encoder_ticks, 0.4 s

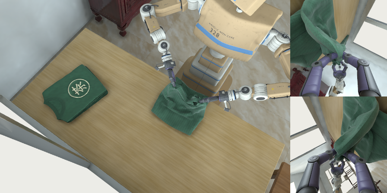R joints 76 48 -75 110 -27 -12 -70, 529 -90 938, 57 73 -38, -56 0 -83, 1, tips 0 -11 144, 0 7 144. L joints 100 49 -110 111 -7 -10 -61, 528 97 939, 57 -73 -38, 56 1 83, 1, tips 0 11 145, 0 -6 144. Torso joints 384. Base. Camera 1112 95 2117, -33 -22 -92, -57 82 1
2913,2594,1200,3299,1742,1914,1249,1,0,-11,144,0,7,144,3187,2601,798,3315,1970,1936,1353,1,0,11,145,0,-6,144,384,0,0,2048

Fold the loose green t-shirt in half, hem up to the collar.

2768,2646,1175,3341,1915,1943,1069,0,0,9,133,0,-20,128,3061,2641,750,3348,2149,1945,1158,0,0,-10,133,0,22,127,383,0,0,2048
